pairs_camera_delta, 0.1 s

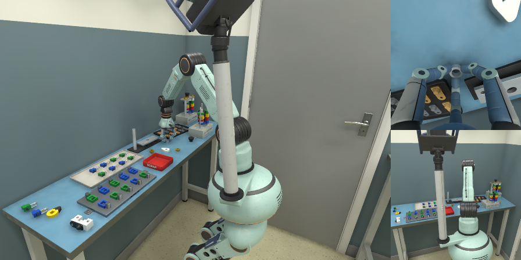R -183 61 1434, -3 93 37, -100 -1 -6, 21, tips 0 -18 146, 16 10 146, -16 9 146. Base. Camera 597, 3 -93 -36

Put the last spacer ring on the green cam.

position x=+0 y=-6 z=-2 grip=-15 thumb thumb_x=+0 thumb_y=+12 thumb_z=-6 index index_x=-17 index_y=-10 index_z=-9 middle middle_x=+18 middle_y=-9 middle_z=-10 | base forward=+0 left=+0 turn_left=+0.0
